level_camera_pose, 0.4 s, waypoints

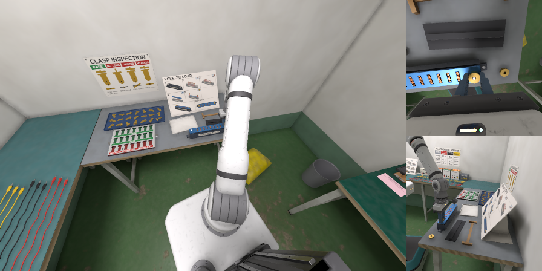R 161 693 682, 0 100 0, 98 0 20, 25. Camera 766, 0 77 64, 100 0 0
R540673421500600500598500520025

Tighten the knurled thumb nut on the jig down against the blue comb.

R540673421499600500600501508040
